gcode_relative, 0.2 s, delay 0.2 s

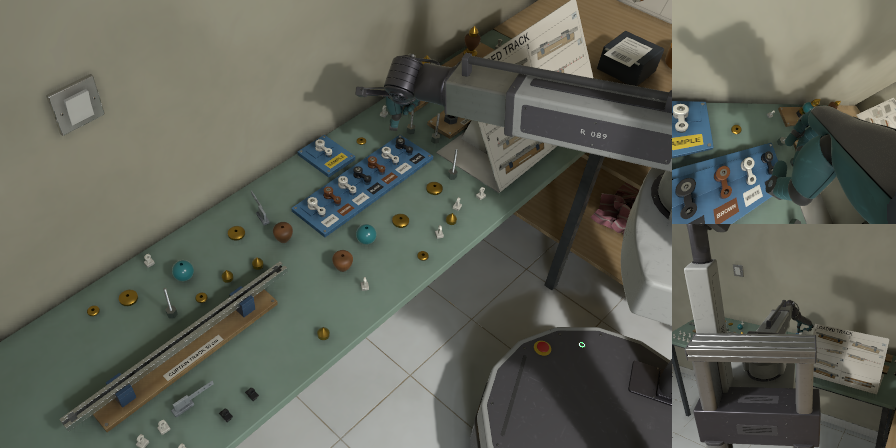R 667 -171 134, -1 0 -100, 29 -96 0, 10, tips 17 27 104, 17 68 105, 6 36 86, -8 31 78, -18 32 70. Base. Camera 292 1058 1203, 26 -62 -74, -92 -39 0

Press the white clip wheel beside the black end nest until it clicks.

G91 G1 X-17.9 Y4.2 Z3.6 A0.0 B0.0 C0.0 S33.1
M100 (thumb) -1.7 -7.5 7.0
M100 (index) -1.6 6.9 8.1
